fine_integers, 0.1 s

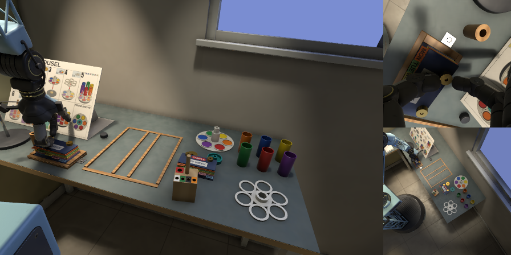R 649 231 853, 18 5 -98, 94 28 19, 15, tips 0 -21 157, 30 110 169, 0 17 160, -30 110 168. Camera 55 -239 1268, 88 -4 -48, 1 -100 9
64854,23053,85273,18093,24171,2322,1537,0,-2136,15738,3034,11034,16858,0,1731,15962,-3034,10967,16821

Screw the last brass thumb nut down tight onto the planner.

64796,23300,85160,21510,20718,2201,1189,0,-1964,15729,3034,11582,16366,0,1597,15882,-3034,10929,16845
